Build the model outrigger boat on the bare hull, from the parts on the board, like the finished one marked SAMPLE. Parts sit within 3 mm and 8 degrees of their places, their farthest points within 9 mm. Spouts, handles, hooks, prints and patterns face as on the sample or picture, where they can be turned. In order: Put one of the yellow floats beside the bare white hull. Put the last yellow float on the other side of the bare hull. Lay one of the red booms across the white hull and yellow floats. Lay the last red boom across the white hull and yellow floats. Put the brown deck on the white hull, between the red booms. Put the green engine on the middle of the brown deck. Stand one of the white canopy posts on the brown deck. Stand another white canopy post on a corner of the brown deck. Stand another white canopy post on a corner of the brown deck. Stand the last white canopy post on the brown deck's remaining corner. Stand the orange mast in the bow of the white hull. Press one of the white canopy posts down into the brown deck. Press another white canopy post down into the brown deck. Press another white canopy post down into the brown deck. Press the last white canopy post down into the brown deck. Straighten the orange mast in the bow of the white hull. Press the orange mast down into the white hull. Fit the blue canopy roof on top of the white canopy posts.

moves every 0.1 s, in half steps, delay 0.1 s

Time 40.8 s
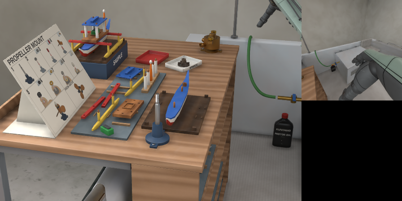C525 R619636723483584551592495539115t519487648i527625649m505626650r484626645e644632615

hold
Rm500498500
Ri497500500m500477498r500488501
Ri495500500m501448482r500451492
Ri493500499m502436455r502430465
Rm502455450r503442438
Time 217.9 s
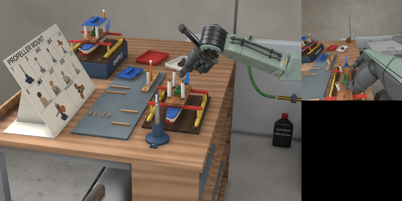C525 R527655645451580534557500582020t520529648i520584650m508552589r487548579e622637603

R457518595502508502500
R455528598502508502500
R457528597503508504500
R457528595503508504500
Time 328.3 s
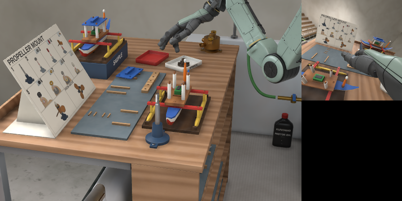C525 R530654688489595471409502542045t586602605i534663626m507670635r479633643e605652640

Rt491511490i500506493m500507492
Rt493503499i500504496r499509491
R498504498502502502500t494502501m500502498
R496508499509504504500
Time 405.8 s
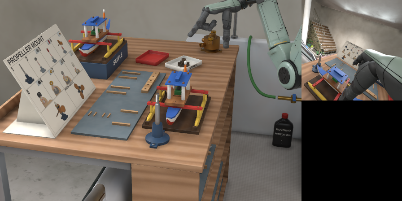C525 R547637671468591473405467501080t519487647i520621650m508552590r486548580e618656635

hold
hold
hold
hold
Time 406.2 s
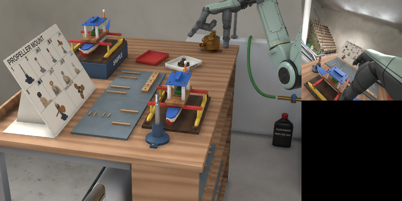C525 R547637671468591473405467501080t519487647i520621650m508552590r486548580e618656635

done
